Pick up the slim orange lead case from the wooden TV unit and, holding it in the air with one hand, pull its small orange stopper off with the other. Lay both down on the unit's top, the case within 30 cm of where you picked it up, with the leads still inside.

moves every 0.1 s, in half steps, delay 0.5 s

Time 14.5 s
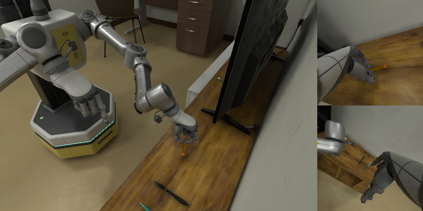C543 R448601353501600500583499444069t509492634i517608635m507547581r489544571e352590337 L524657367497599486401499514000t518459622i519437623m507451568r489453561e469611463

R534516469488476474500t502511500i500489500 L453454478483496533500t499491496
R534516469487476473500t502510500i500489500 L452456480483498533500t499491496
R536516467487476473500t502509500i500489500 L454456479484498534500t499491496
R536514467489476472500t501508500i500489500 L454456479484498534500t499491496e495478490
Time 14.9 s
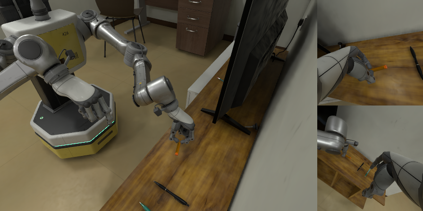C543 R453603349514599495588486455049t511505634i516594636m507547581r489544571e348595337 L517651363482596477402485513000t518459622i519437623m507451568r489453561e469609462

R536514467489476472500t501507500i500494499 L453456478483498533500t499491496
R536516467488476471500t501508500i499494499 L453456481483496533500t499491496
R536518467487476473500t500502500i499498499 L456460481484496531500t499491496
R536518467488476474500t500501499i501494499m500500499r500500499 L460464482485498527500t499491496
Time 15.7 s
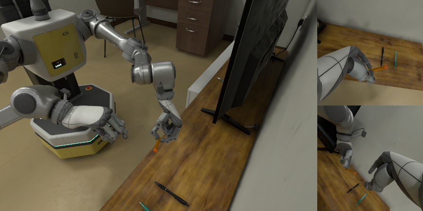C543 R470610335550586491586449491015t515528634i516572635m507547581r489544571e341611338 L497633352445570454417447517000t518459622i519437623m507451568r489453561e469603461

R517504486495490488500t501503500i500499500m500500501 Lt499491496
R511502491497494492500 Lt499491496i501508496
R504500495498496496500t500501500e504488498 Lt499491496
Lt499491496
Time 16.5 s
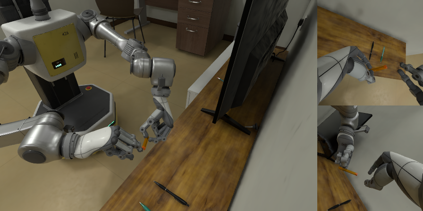C543 R481614326571570497570430516010t516532635i517569636m507547580r489544572e343612338 L489625347434553446428434522000t518459623i519437623m507451568r489453561e469604461

Lt499491496
Lt499491496
Lt499491496
Lt499491496
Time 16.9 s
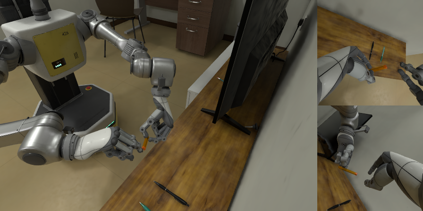C543 R481614326571570498569430516010t516532634i517569636m507547580r489544572e343611338 L489625347434553447428434522000t518459623i519437623m507451568r489453561e469604461

R500494506 Lt499491496
R499494507 Lt499491496
Lt499491496
Lt499491496
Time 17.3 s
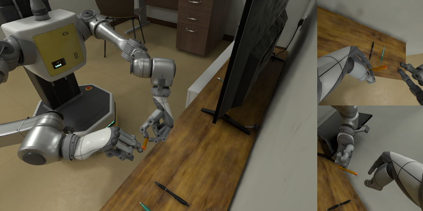C543 R481614326571570498569430516010t516532634i517569636m507547580r489544572e343611338 L489625347434553447428434522000t518459623i519437623m507451568r489453561e469604461

Lt499491496
Lt499491496
R502502510498502499500 Lt499491496
R507508519 Lt499491496
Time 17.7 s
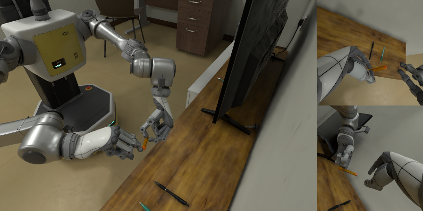C543 R481614326571570497570430516010t516532634i517569636m507547580r489544572e343611338 L489625347434553447428434522000t518459623i519437623m507451568r489453561e469604461

R513516527497504500500 Lt499491496
R516518530497504500500 Lt499491496
R516518530 Lt499491496
R513516527498502499500 Lt499491496
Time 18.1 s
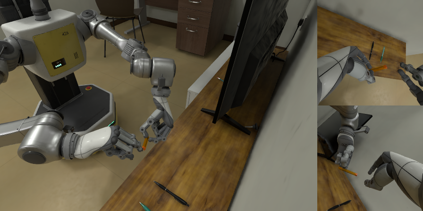C543 R481614326571570497569430516010t516532634i517569636m507547580r489544572e343611338 L489625347434553447428434522000t518459623i519437623m507451568r489453561e469604461

R512512520 Lt499491496
R507508514 Lt498491496
R505504510 Lt498491496
Lt498491496
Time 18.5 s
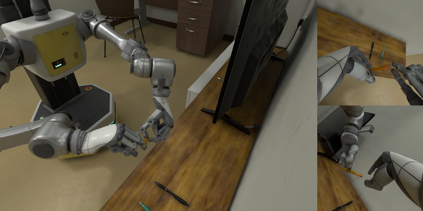C543 R484617331571570495570430515010t516532634i517569636m507547580r489544572e345618339 L489625347434553447428434522000t518459623i519437623m507451568r489453561e469604461

Lt498491496
R499498502i500499500 Lt498491496
Rt500504500i500495500 Lt498491496
Rt501505500i501494500 Lt498491496
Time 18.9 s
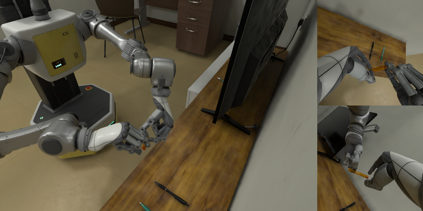C543 R486620334572570494570430515010t516532634i517569636m507547580r489544572e348624342 L489625347434553447428434522000t518459622i519437623m507451568r489453561e469604461

Ri501494500 Lt498491496
Rt501504500i501494500 Lt498491496
Rt500504500i500494500 Lt498491496
Rt500504500i500494499 Lt498491496
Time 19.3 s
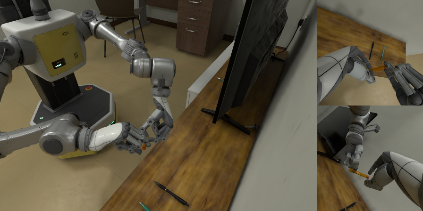C543 R486620335572570494570430515008t516533634i517568636m507547580r489544572e348624342 L489625347434553447428434522000t518459622i519437623m507451568r489453561e469604461

Rt500502500i500496499 Lt498491496
Rt500504498i501494498m500500499r500500499 Lt498491496
Rt501509497i502491497m500500497r500500497 Lt498491496
Rt501512496i502488496m500500496 Lt498491496
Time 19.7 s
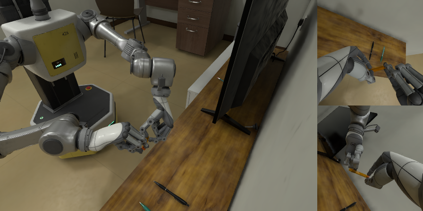C543 R486620335572570494570430515000t517538634i518561636m507547580r489544572e348624342 L489625347434553447428434522000t518459622i519437623m507451568r489453561e469604461

Rt501511497r500500497 Lt498491496
Rt501511497m500500497r500500497 Lt498491496
Rt501511497m500500497r500500497 Lt498491496
Rt501511496m500500497r500500497 Lt498491496
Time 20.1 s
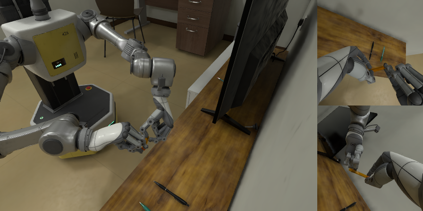C543 R486620335572570494570430515000t517539634i518559636m507547580r489544571e348624342 L489625347434553447428434522000t518459622i519437623m507451568r489453561e469604461

Rt501511496m500500497r500501497 Lt498491496
Rt501511496m500500497r500501497 Lt499487495i502513494
Rt501511497m500500497r500501497 Lt499485494i502514493
Rt501511497m500500497r500501497 Lt499485494
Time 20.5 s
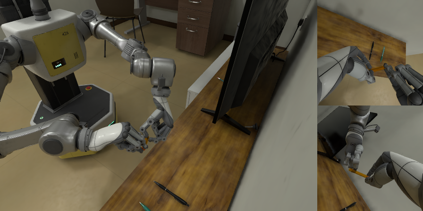C543 R486620335572569494569430515000t517539634i518558636m507547576r489544567e348624342 L489625347434553447428434522000t518459622i519437623m507451568r489453561e469604461

Rt500511497m500500497 Lt499485493
Rt500511496m500501498r500501499 Lt499485493i503515492
Rt500511496i502488495m500501498r500501499 Lt499485493
Rt500511496 Lt499485493
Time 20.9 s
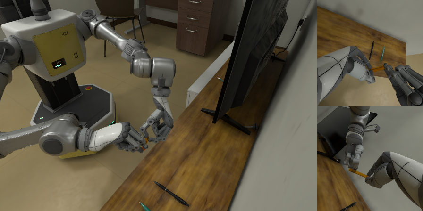C543 R486620335572569494569430515000t517540634i518558636m507547572r489545563e348624342 L489625347434553447428434522000t518459622i519437624m507451568r489453561e469604461

Rt500511497 Lt499485493
R498496499t501511496i502489496 Lt499485493
R498496496t501511496 Lt499485493
R498494493t501511496 Lt499485494
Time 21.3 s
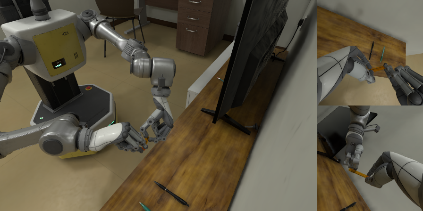C543 R486620335572570494570430515000t517540634i518558636m507548568r489546560e348624342 L489625347434553447428434522000t518459622i519437624m507451568r489453561e469604461

R498492490t500511497 Lt499485494
R498492490t500511497i502488496 Lt499485494
R498492490t500511497 Lt499485493
R498494493t500511497 Lt499485493
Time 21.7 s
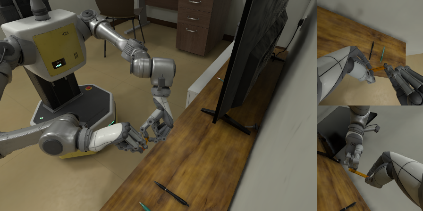C543 R486620334572570494570430515000t517540634i518558636m507548568r489546560e348624342 L489625347434553446428434522000t518459622i519437624m507451568r489453561e468604461

Rt501511496 Lt499484493
Rt501511496 Lt499484493
R499498502t501511496 Lt499485493
Rt501511497 Lt499485493
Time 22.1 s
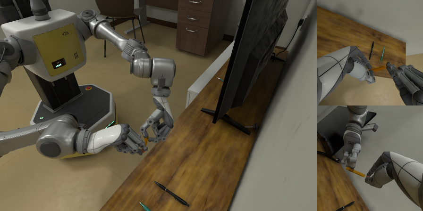C543 R486619332572569494569430515000t517540634i518558636m507548568r489546560e348621341 L489625347434553447428434522000t518459623i519438624m507451568r489453561e469604461

Rt501511497 Lt499485493
Rt501511497 Lt498486494i502513493
Rt501511496 Lt498487495i502512494
Rt501511496 Lt498488495i502511494
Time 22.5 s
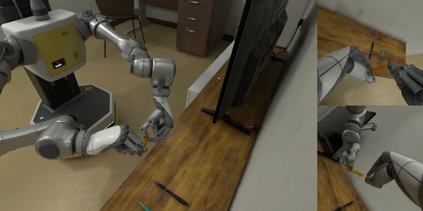C543 R486619331572569494569430515000t517540634i518558636m507548567r489546560e347620340 L489625347434553447428434522000t518459623i519437624m507451568r489453561e469604461

Rt501511496 Lt498489495i502510495
Rt501511497 Lt498489495
Rt501511497 Lt498490495
Rt501511497 Lt498490495i502509495
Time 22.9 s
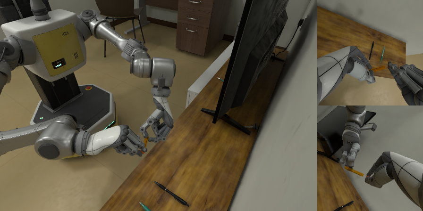C543 R485619331572570494570430515000t517540634i518558636m507548567r489546560e347620340 L489625347434553447428434522000t518459623i519437624m507451568r489453561e469604461

R498494496t501512496i502487495 Lt498490496
R496490483t501512496 Lt498490496
R496494480502500504500t501512496 L503502503500500494500t497490496
R498508490505500512500t501512496 L509512502500500487500t497490496
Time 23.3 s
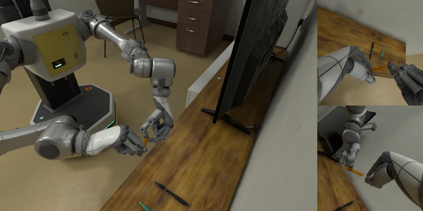C543 R485619331572570494570430515000t517540634i518558636m507548567r489546560e347620340 L489625347434553447428434522000t518459623i519437624m507451568r489453561e469604461

R500522497508502518500t501512496 L516520503500498482500t497490496i501509496
R501530498512504523500t501512496 L519526503500496479500t497490496
R501536498513504527500t501512496 L523530501501496474500t497490496
R501538498516504530500t501512496 L526534501499498470500t498490496
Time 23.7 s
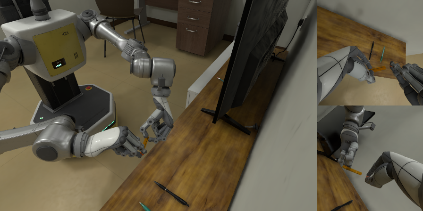C543 R485618328572570494570430515000t517540634i518558636m507548567r489546560e347618340 L489625347435553447428434522000t518459623i519437624m507451568r489453561e469604461

R500542497517504533500t501512496 L527538502500496466500t498490496
R501544498518504534500t501512496 L530544502500496466500t498490496
R501546498518504537500t501513496 L530542502500496463500t497490496
R503548497518504537500t501513496 L530544502500496463500t497490496
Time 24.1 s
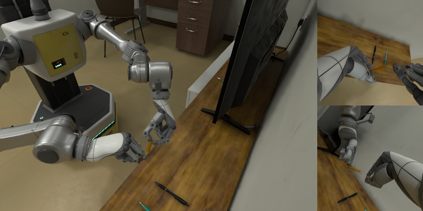C543 R485625327559581499580441508000t517540634i518558636m507548567r489546560e350613339 L494631347445564446418446520000t518459623i519437624m507451568r489453561e469607462

R503548497517504536500t501512496 L528544501500494466500t497490496
R503546497518504534500t501512496 L527542499500496466500t497490496e492524503
R503548497517504533500t501513496 L524548502500496469500t497490496e492526501
R503550497514504530500t501513496 L521556503499496473500t497490496e489530501
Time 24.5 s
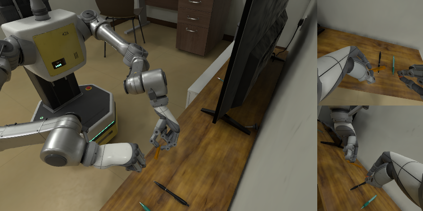C543 R484635327538592509592462500000t517540634i518558636m507548567r489546560e357609340 L501640347463576446407468518000t518459623i519437624m507451568r489453561e469613464

R501556498510502525500t501513496 L514560502499498483500t497490496
R500562500507502516500t501513496 L507560501498500490500t497490496
R502558501503500508500t501512496 L502550501500500494500t497491496i502509495
R499550502t501512495 L500542503t497491496
